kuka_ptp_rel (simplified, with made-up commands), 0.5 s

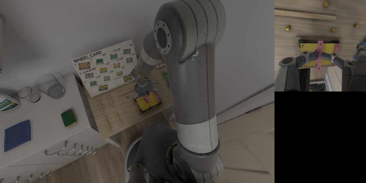R joints -44 32 1 127 -31 25 103, 388 265 74, 11 -10 -99, 73 -67 15, 7, tips 0 -17 158, 30 114 166, 0 13 160, -30 114 166. Torso joints 830. Base. Head 20 62. Camera 0 179 860, 44 16 -88, 35 -94 0

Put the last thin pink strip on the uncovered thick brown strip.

PTP_REL {A1 -8.97, A2 0.25, A3 -1.69, A4 3.05, A5 0.80, A6 -2.68, A7 8.90}
GRIP(0.0)
